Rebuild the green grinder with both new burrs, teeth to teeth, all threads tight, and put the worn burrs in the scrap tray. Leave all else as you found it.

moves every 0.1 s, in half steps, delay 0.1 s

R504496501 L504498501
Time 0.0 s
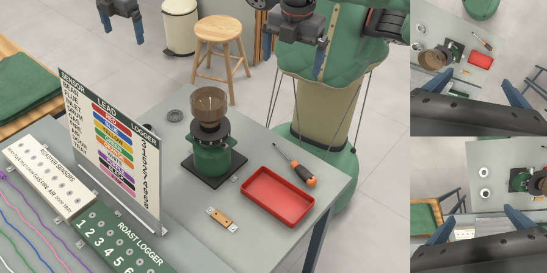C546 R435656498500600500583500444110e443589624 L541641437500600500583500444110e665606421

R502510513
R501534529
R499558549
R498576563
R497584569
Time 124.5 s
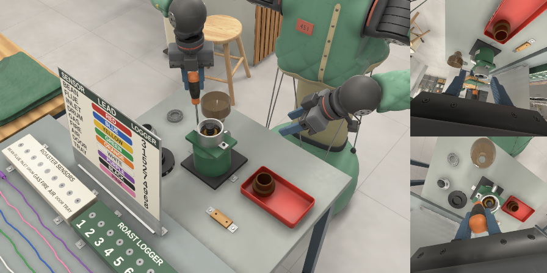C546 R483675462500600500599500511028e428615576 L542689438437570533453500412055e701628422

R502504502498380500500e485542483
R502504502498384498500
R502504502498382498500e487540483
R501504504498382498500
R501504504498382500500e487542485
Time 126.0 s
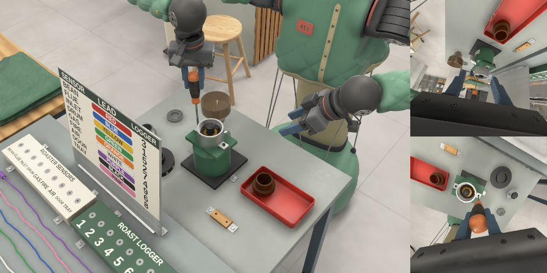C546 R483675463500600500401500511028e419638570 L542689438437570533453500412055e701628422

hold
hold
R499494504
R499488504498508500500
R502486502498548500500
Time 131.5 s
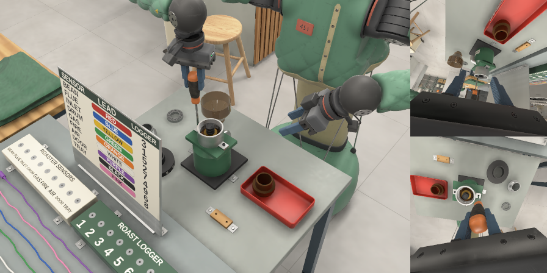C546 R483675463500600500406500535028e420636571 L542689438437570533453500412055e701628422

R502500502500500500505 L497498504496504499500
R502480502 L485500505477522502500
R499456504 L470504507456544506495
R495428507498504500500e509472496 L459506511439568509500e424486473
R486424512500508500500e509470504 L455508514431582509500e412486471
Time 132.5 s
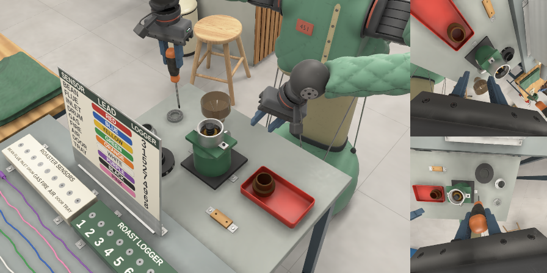C546 R468660470500600500413500549029e419632581 L525692441459588522412455518041e674622414

R404512547500522500500e482530562 L451508511449604499500e395504482
R406512545500522502500e485530558 L453508510454606497495e397508487
R406512545500522502500e488528555 L455508510458606494500e396510489
R404514545500522502500e490530553 L456510508463610491495e394514492
R404512545500522500500e493528550 L454510508467612490500e393516494
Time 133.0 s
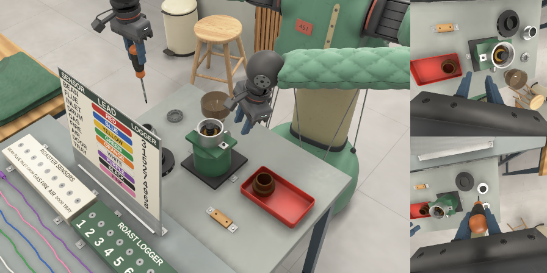C546 R442665483500600500424500565029e415640600 L512695444479597512470482594026e649622411

R406514545500522500500e493528546 L458518508472612487496e397522497
R408512544500522500500e496524542 L464526507476610485500e400526499
R426510537500518502500 L477542506482598486500e417534499
R450504525500512502500 L489552502488578488500e436538496
R477498512 L498558500493546493500
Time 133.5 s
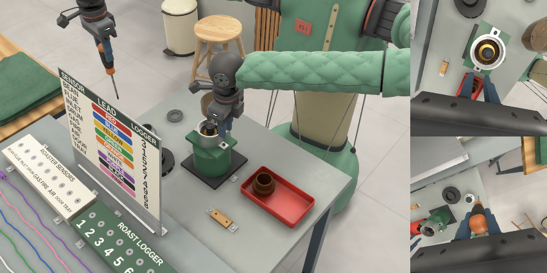C546 R419669493500600500437501578029e414646615 L502703445498600502559500581022e626626411

R495496503 L502552498498516498500
L504540501
L502524500500500500495
L502510502
hold
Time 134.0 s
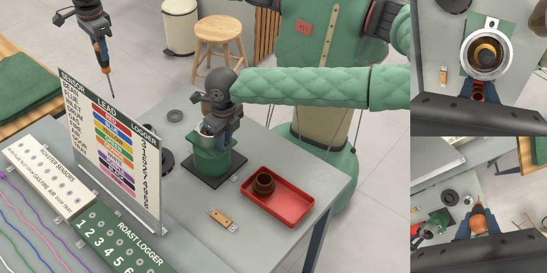C546 R416669494500600500438500578029e414647617 L502714445501600500569499572019e621632410

L502496500500500502495
hold
L504498501500500500497
hold
L504498503500500500497
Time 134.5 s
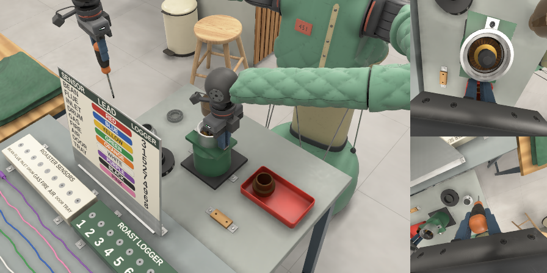C546 R416669494500600500438500578029e414647617 L502714445500600500569500572008e621633410

hold
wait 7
R506494499
hold
R506494499
hold
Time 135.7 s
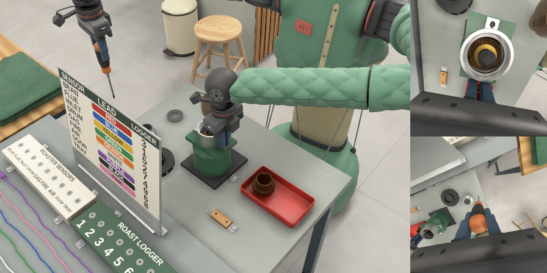C546 R417669494500600500438500578029e414646617 L502714445500600500569500572008e621633410

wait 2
L504476501
L504454501
L505428497500498500500e500476508
L504430489500494500497e500474508
L502462478500494500500
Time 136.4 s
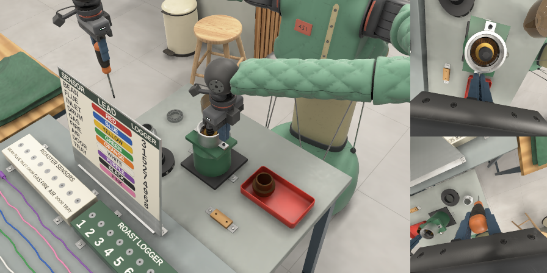C546 R417669494500600500438500578029e414646617 L502705445500600500569500573001e622629411

L501492484500496500500
L501502492
hold
hold
L504496503500500500522
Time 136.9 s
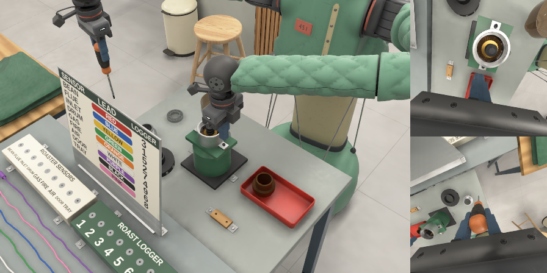C546 R417669494500600500438500578029e414646616 L502703442500600500567500575000e624627411

hold
hold
hold
R504496499500502500500
R522494490500524500500 L506480501
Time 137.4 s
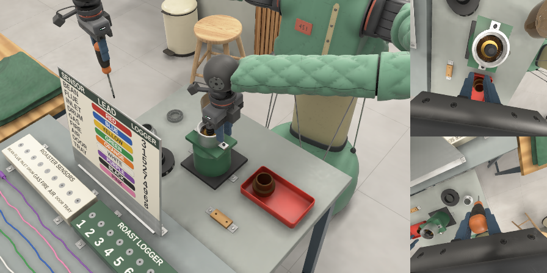C546 R417669494500600500438500578029e414646616 L502703442500600500567500575022e623627411

R545490478500554500500 L514460503
R565486468500576500500e503478454 L538454505
R574484463500590500500e505470450 L564464506
R579484460500596500500e506468444 L584474508
R577484458500598500500e507468442 L592486511
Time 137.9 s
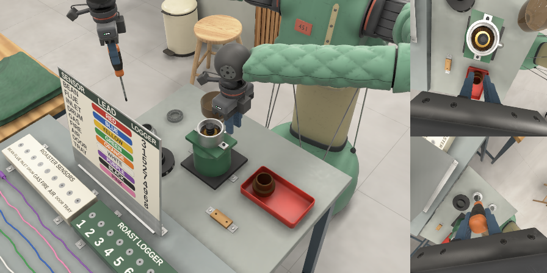C546 R430667487500600500492500600029e414642610 L511695443500600500567500575022e631624411

R575486459500596498500e509468443 L591494513
R575486459500600498500e513464441 L595498512500500500500
R577486460500602500500e515462440 L597498512
R581484458500602500500e518460436 L599498513
R581484458500600500500e520458437 L597496512
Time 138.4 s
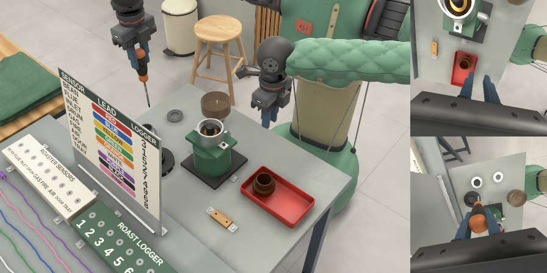C546 R449664475500600500573500569029e417632597 L535694445499600500567500575022e654624411

R579484460500600500500e524456437 L590498511
R577486460500600500500e528452436 L573498510
R579486458498602500500e533450435 L555498508
R579486458498602500500e535450435 L530498504
R581484458498606498500e541448432
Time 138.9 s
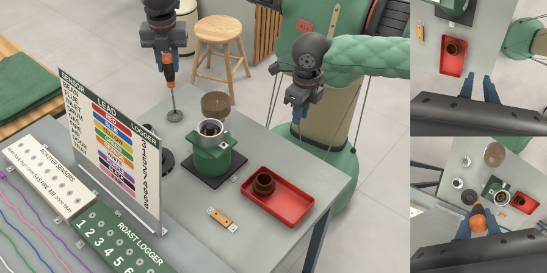C546 R469661464499600500599501486029e424619584 L554694447500600500567500575022e674627412

R582484456500608498500e547444434
R582484456500608500500e553442433
R583486457500610500500e557440434
R585488457498610500500e563440435 L501496504
R576502462498606500500e560448440
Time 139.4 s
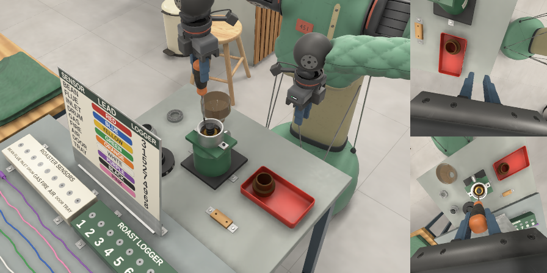C546 R491658452500600500544500410029e437602569 L554694447500600500567500575022e675627413

R563522467498600500500e555460445
R539538479498572500500e535480456
R516544493500534500500e510504469
R502534502e496516479
Re495514485
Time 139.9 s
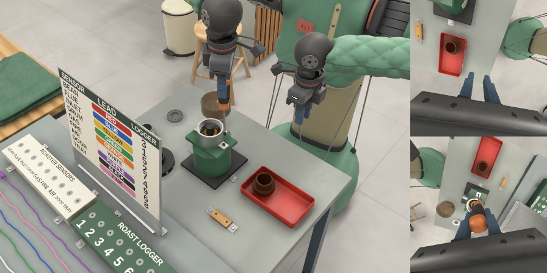C546 R502667445499600500484500401029e448592559 L555694447500600500567500575022e675627412

R499498504
hold
hold
hold
hold
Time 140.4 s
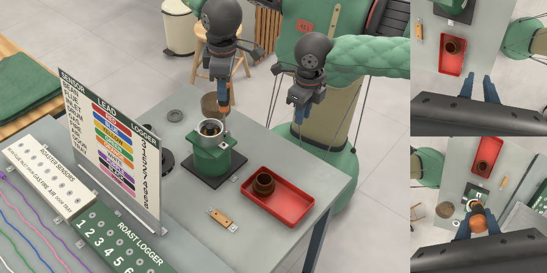C546 R502668445499600500484500401029e448593558 L555694447500600500567500575022e675627413

R495498505
R495498507
hold
hold
hold
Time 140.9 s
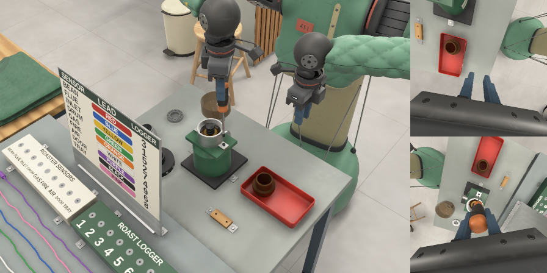C546 R501668446500600500484500401029e447593559 L554694447500600500567500575022e675627412

R500510500500452500500e483534481
R498522498500402500500e467560471
R496528497500378500500e459574470
R498518500500380500500e464566473
R500512502500400500500e474554477
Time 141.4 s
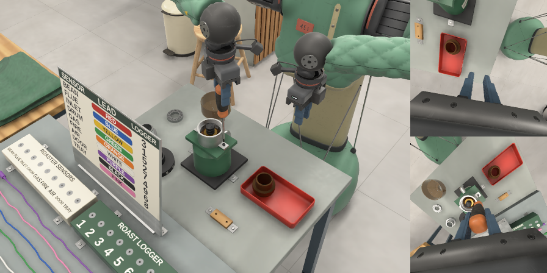C546 R501672445500600500548500412029e442602556 L554694447500600500567500575022e675627412

R501506504500428500500e483540481
R503504505500462500500
R502504502500478500500
R500504502500452500500e491528484
R500504502500412500500
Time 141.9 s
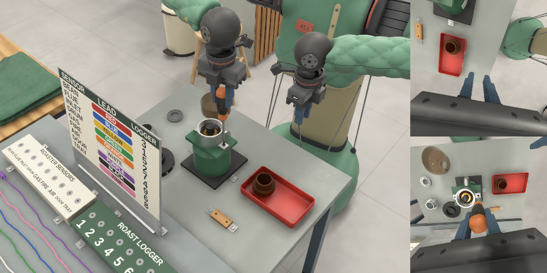C546 R502675445499600500585500447029e438610554 L555694447500600500567500575022e675627413

R500504502498390500500e479552480
R502502502498384498500
R502504502498384498500e483550481
R502504502498384500500
R502504502498384500500e489544482
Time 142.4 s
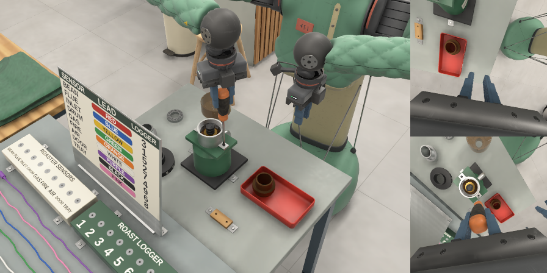C546 R502675445500600500591500541029e433619551 L554694447500600500567500575022e675627412

R502504502500382500500
R502504502500384500500e489546482
R501504504498384498500
R499504504498384498500e488546486
R499504504498386498500
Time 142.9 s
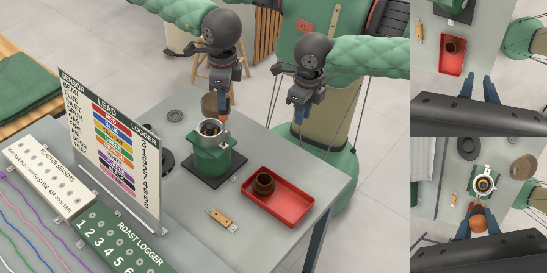C546 R502675445500600500509500600029e430629548 L555694447500600500567500575022e675627412

R501504504498384500500e493540484
R501504504498384500500
R501504504500384500500e495540485
R499504504500384500500
R499504504500384500500e494538489
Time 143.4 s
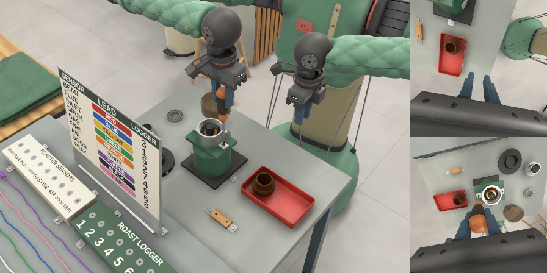C546 R502675445499600500419499558029e428638546 L555694447500600500567500575022e675627412

R499504504500392498500
R500504502500430498500
R500504502500470500500
hold
hold
